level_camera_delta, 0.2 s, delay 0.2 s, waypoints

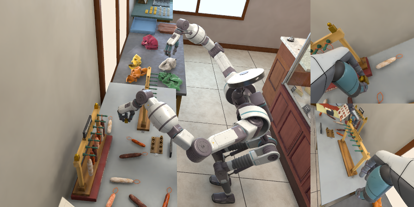R 215 987 1913, 0 100 0, -74 0 -68, 37, tips 22 29 153, 30 87 155, 6 86 154. L -104 1137 1230, 2 100 8, 100 -2 9, 6, tips 20 -37 153, 24 -73 155, 8 -55 80. Base. Camera 1332, 5 62 78, 100 -8 0

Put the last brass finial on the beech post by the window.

R500500500500500500500t499499500i500500500m500500500 L522447628502505499494t504477493i504522492m500501500 B500500500
